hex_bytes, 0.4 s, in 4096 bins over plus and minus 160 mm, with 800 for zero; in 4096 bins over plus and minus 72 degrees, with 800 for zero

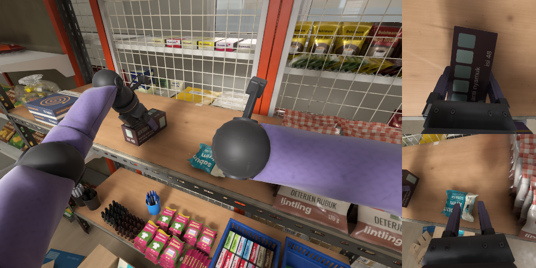R 66 221 300, 13 56 82, 97 11 -23, 30. L -176 287 491, 23 87 44, 88 0 -47, 59. Camera 323, 0 55 83, 100 0 0

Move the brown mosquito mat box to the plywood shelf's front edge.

8008008008008008008F07FD8027FD800803803363
